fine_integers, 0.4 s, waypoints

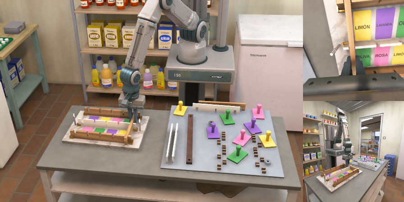R 508 -236 50, 0 0 -100, -4 -100 0, 10. Base. Camera 1835 69 1009, -83 -14 -54, -14 99 -3
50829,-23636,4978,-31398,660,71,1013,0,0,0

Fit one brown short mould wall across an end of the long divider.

50851,-23634,4640,-31399,658,50,0,-4,0,2
